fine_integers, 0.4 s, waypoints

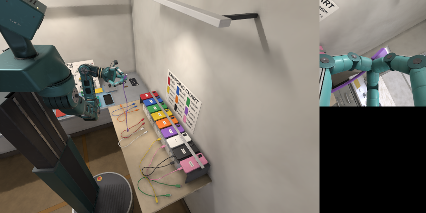R 296 245 539, 85 -52 9, -49 -72 50, 0, tips 0 -9 137, 5 3 135, -8 5 137. Base. Camera 445 -524 1016, 5 74 -67, 100 -4 3
29635,24486,53909,17276,-181,16196,1,0,-923,13699,525,303,13511,-834,482,13730,0,0,0

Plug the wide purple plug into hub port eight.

33643,24676,59059,17020,-1075,15404,0,0,277,12799,-676,-397,12411,766,-418,12331,16,-1,4
